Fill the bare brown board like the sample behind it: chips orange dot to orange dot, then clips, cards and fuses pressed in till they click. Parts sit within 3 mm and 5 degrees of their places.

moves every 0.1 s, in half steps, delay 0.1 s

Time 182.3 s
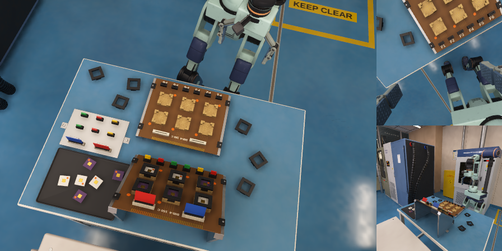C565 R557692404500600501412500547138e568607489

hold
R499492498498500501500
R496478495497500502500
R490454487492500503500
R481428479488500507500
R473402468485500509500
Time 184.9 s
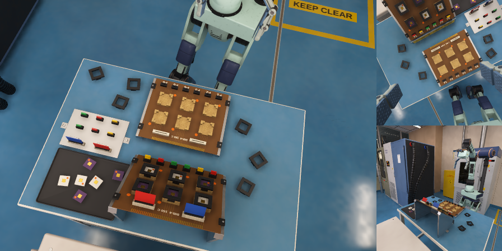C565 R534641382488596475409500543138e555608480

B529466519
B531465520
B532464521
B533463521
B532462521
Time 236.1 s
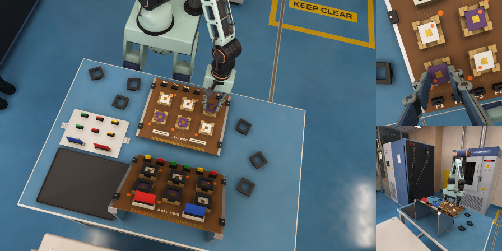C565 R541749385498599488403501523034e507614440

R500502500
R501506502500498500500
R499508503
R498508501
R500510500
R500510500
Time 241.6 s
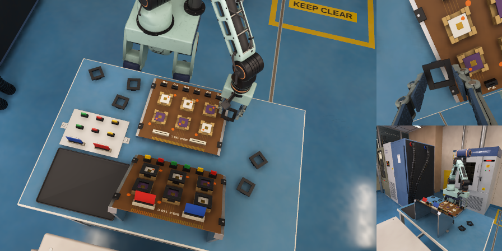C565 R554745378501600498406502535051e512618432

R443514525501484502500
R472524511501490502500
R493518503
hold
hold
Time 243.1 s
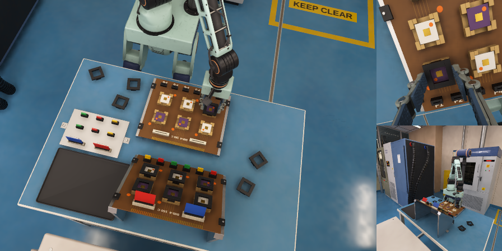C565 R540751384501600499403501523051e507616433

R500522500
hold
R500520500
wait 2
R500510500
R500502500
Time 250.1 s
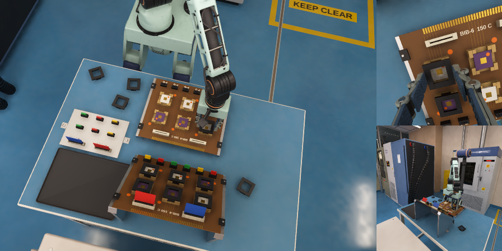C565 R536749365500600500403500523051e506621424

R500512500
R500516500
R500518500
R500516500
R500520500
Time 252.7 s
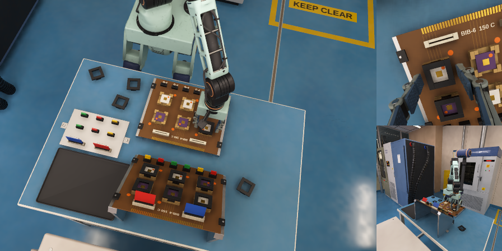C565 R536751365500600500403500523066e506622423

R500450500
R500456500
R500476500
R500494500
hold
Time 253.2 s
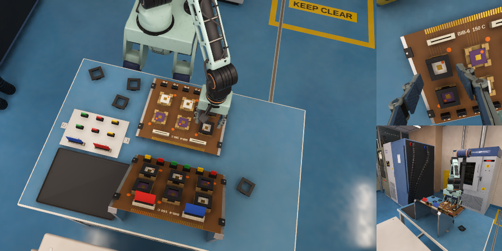C565 R536741365500600499403501523066e504618428

hold
B499502500
B497506500
B494512500
B491519500
B489525500
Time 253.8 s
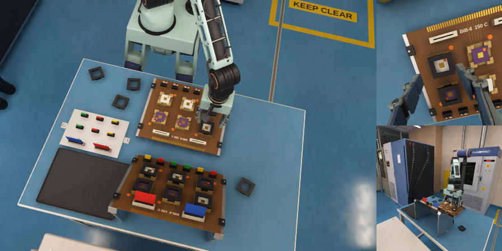C565 R539741366500600500403500523066e507618428

B487529500
B485532499
B483534499
B483535500
B484534500
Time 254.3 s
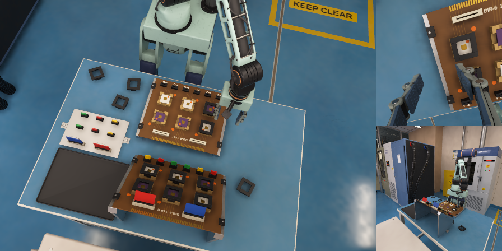C565 R555741369500600500403500523066e524618432

B485532500
B486529500
B488525500
B491520499
B494514499
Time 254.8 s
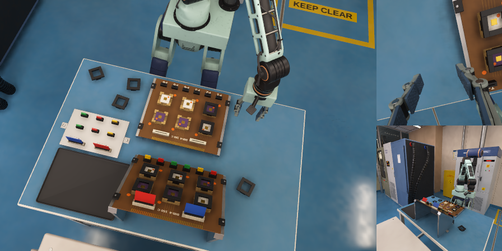C565 R574741374500600500403500523066e542618436

B497507500
hold
hold
hold
hold
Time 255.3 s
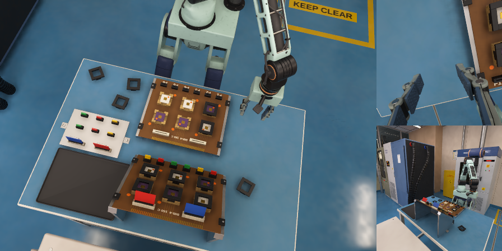C565 R577741374500600500403500523066e546618437

hold
R499502487500502500500
R497504471500504500500
R493508447500508500500
R490510422500514500500
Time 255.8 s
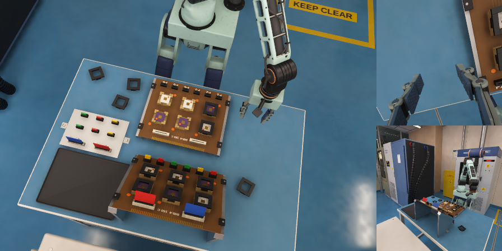C565 R577742370500600500403500525066e546619435

R489514399500516500500
R489516383500516500500
R487516380500516500500
R485516379497516499500
R486518381497516499500
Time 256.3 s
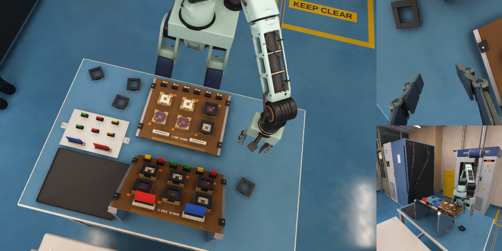C565 R574746341500600501408499539066e549634417

R486520382497516499500
R488526392498514501500
R492528412498512501500
R496526443
R497522471
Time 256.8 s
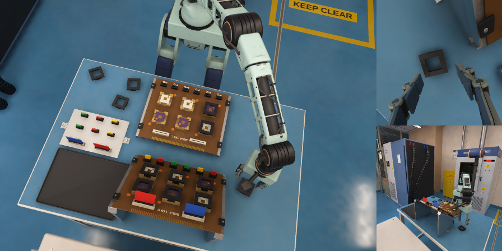C565 R571752314499600502414499551066e550662398

R499512487
R500504496497502499500
hold
hold
R504508498
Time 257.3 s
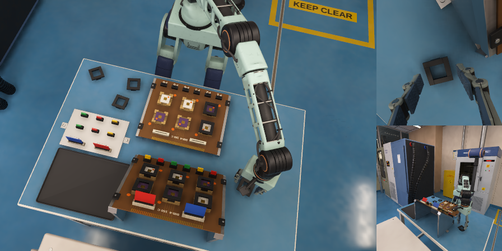C565 R571754312500600500414500552066e550668395

R506518498
R504524498
R502522499
R500514500
hold
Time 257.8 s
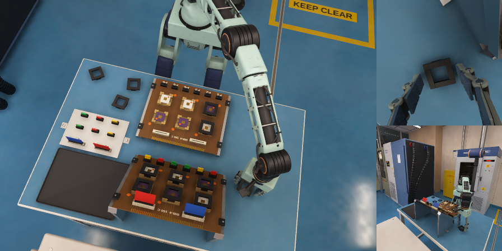C565 R572759311500600500414500551066e550670394

hold
R500498500500500500476
R500500500
hold
hold
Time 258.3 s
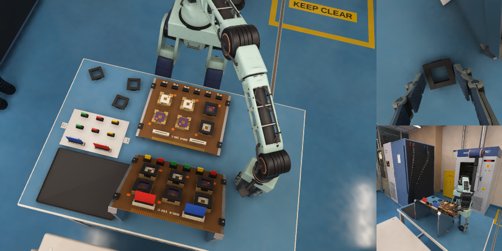C565 R572759311500600500414500551052e550670394

hold
hold
hold
hold
R501486502
R501470508
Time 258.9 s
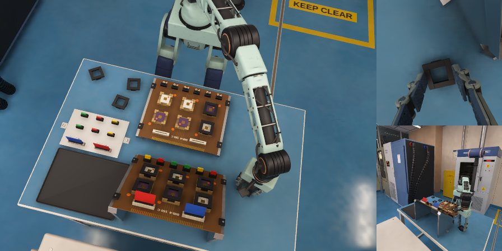C565 R572759311500600500414500551051e550670394

R503456533500498500500
R505452565500494500500
R501462597500492500500
R491476616500490500500
R467486620503488501500
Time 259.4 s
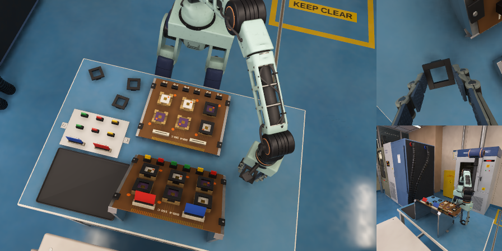C565 R572749324500600499412501548051e550649404

R439486614504486500500
R413486598504486500500
R397484586504486500500
R389484572503486503500
R379486565503486503500
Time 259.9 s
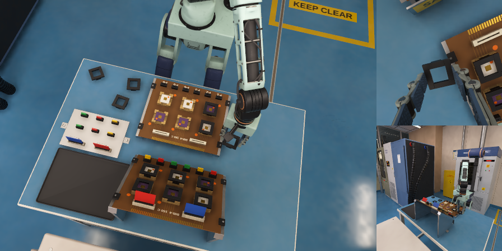C565 R555745352501600499407501537051e539625424

R375488558503486501500
R376490551503486501500
R389502541503490501500
R406518534503492501500
R439528521
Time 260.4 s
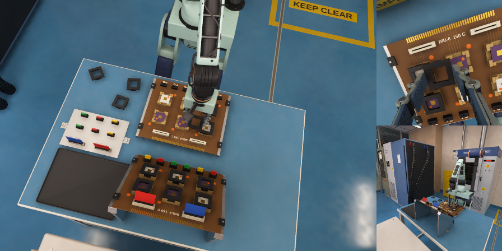C565 R523742367501600499403501525051e526617435

R471530510501498502500
R493520503
R498508501
hold
hold
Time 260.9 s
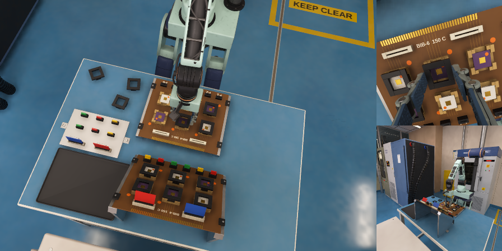C565 R514748370500600500403500523051e523618434

R502502499500498500500
R502504499
R500506500500498500500
R500508500
R500512500
R501516502
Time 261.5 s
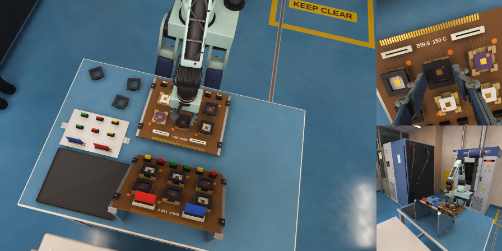C565 R514749370500600500402500521051e523618433

R500518500
R500516500
R500520500
R500522500
R500522500
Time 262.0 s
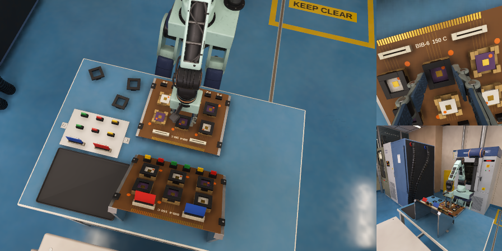C565 R515751370500600500402500521051e522619431

hold
hold
R500512500
R500502500
R500498500
R500496500
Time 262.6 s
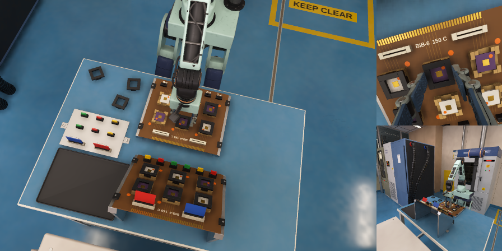C565 R515751370501600500402501521051e522619432

hold
hold
R500496500501500502515
R500498500
hold
R500500500
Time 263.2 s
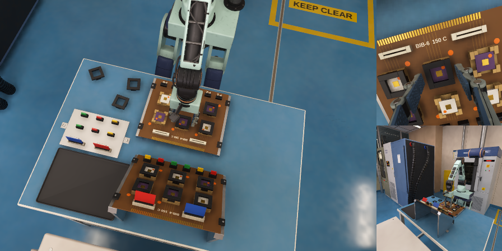C565 R515751370500600500402500521066e522619432

R498488501
R491476504
R464474513500502500500
R436482524500504500500
R407492536500506500500
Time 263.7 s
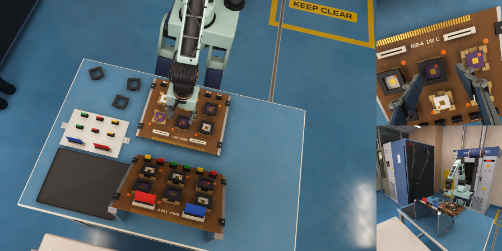C565 R510747372500600500403500522066e522617435

R385502545500506500500
R375508547500508500500
R375512549500508500500
R375514549501508502500
R376514546501508502500
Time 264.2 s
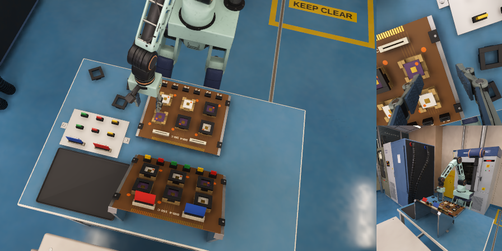C565 R479748384501600500404501529066e511617439

R387518542501508502500
R407522536501506502500
R439524525
R469524513501502502500
R488514503
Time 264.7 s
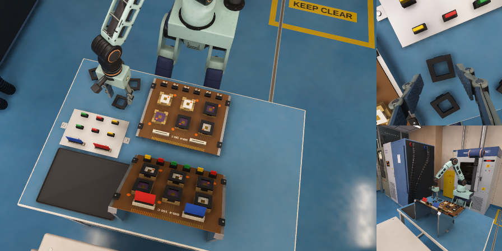C565 R454753393501600500406500533066e498621438

hold
R500500500498500501500
hold
hold
R503508497
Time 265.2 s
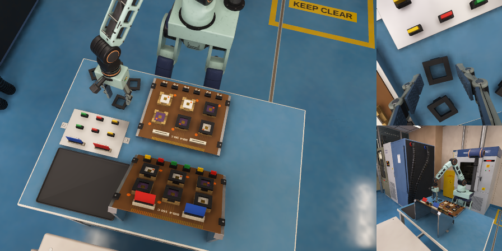C565 R454755393500600500406500534066e497622437

R503516497
R503522497
R502522499
R500514500
R500506500
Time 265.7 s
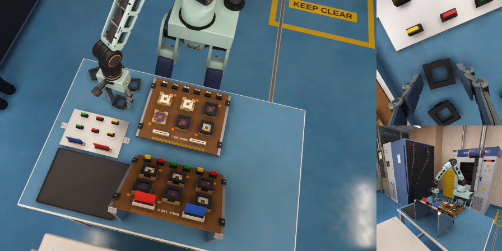C565 R454759393500600500406500534066e496623435

R500500500
hold
R500500500500500500476
hold
hold
hold
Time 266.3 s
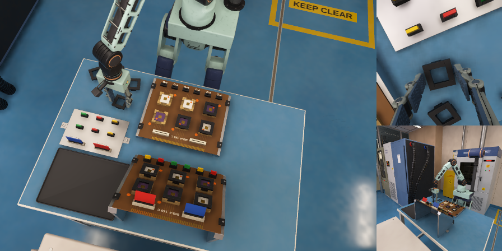C565 R454759393500600500406500534052e495624434

hold
hold
hold
hold
R502488499
R507476497
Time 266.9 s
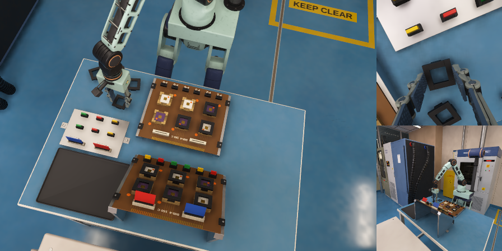C565 R454759393500600500406500534051e495624434

R528466489500498500500
R553462476500496500500
R578462464502494499500
R595466457502492499500
R602472454500490500500
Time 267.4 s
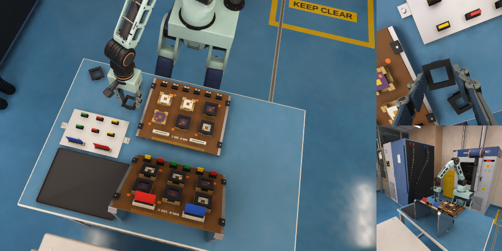C565 R467750387500600500405500531051e503619438

R603476451499490498500
R591486458499492498500
R574498465499492498500
R547510478
R523516488
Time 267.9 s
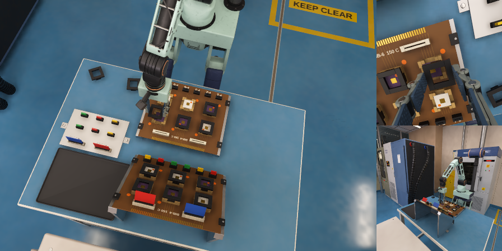C565 R491746376500600500403500523051e514617437

R509512496
hold
hold
hold
hold
hold
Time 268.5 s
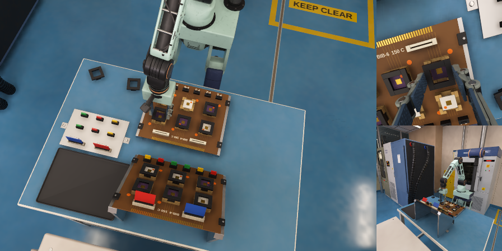C565 R493748375500600499403500523051e515618436

R500502500500498500500
R499504498
R499508498
R500510500
R500512500
R500514500
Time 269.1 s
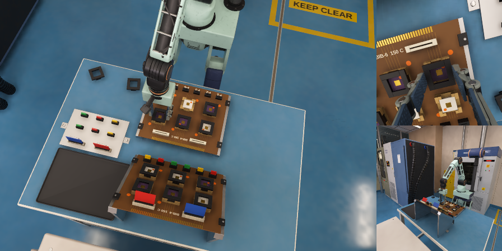C565 R493750375500600499402500522051e514618435

R500516500
R500516500
R500518500
R500520500
R500520500
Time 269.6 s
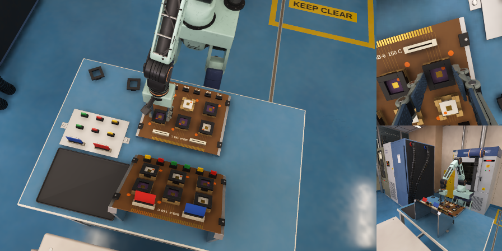C565 R493752375500600499402500522051e514619433

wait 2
R500510500
R500502500
R500498500
R500494500
hold
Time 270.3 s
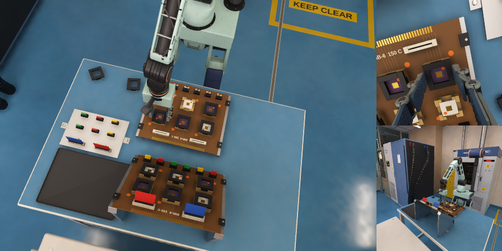C565 R493752375500600499402500522051e514619434

hold
R500496500502500499515
hold
R500500500
R499500503
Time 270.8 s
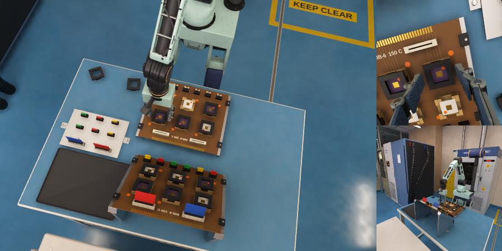C565 R493751375500600500402500522066e514619434

R497488503
R492472507500498500500
R469468524500494500500
R441474546500488500500
R414486565500480500500
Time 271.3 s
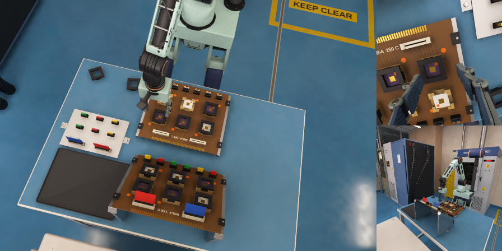C565 R488746379500600500402500519066e513617437

R397498577501472502500
R392506583501468502500
R390508584501468502500
R392508583503468501500
R391510582503468501500
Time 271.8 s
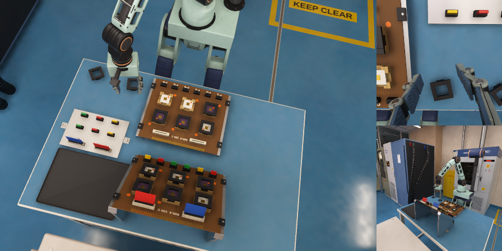C565 R461746400500600499400500492066e504615447

R392510583501468502500
R393512583501468502500
R403518574501472502500
R417526562501478502500
R448528541501486502500
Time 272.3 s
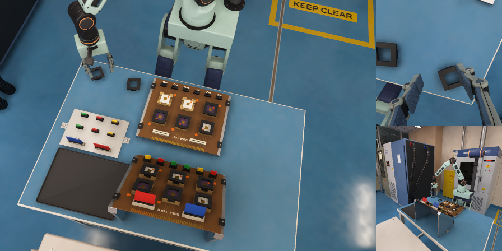C565 R433750420501600500406501465066e489619452

R472526522
R492516506501498502500
hold
hold
hold
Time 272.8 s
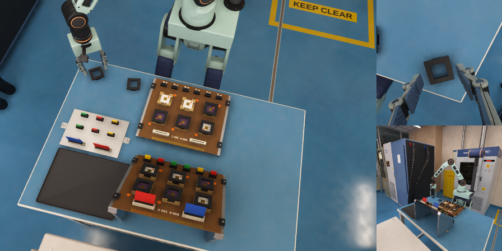C565 R427755425501600500408500460066e482622453

R501512497
R501522497
R501524497
R502520499
hold
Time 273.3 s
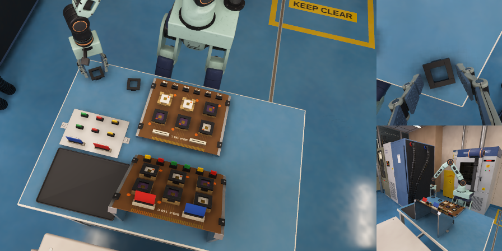C565 R427759424500600500408500461066e481624451

R500502500
hold
R498500501500500500476
hold
hold
hold
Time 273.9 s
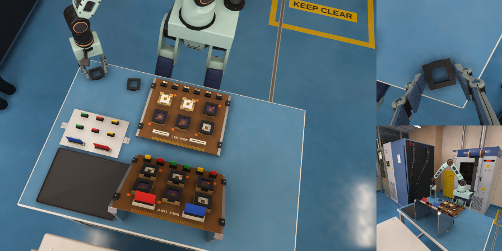C565 R427759424500600500408500461054e480624451

hold
hold
hold
hold
R504488498
R511476495
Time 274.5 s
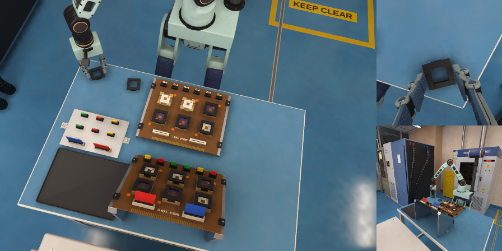C565 R428759424500600500408500461051e480624451

R534466484500506500500
R564466472500512500500
R592470460500520500500
R608474453500528500500
R616478450499532498500
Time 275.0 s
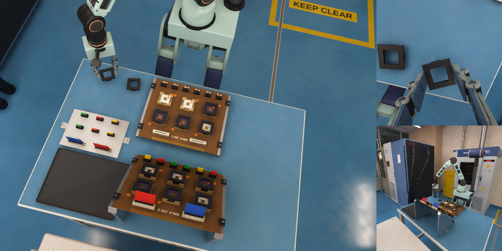C565 R443751418499600500404499472051e491618452

R616482450499532498500
R614484451500532496500
R615484448500532496500
R615486448499532498500
R616488450499532498500
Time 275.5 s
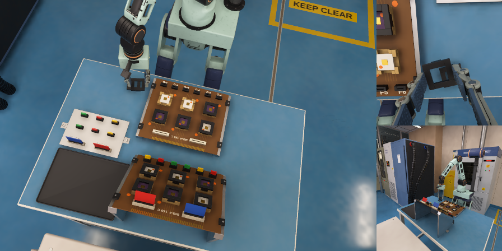C565 R474746404500600500400500502051e509612452

R603496456498528496500
R584506463498522496500
R557514475499514498500
R530518488499506498500
R511514495499502498500
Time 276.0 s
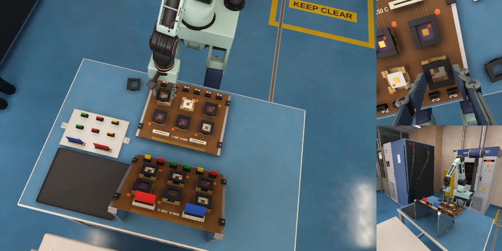C565 R497747395499600500402500522051e517611451

hold
hold
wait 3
R497500499
hold
hold
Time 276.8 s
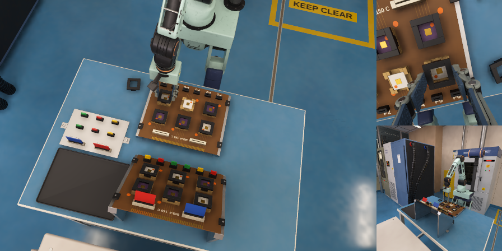C565 R497748395500600500402500522051e517612449

hold
R500502500
R500504500
R500506500
R500508500
R500512500
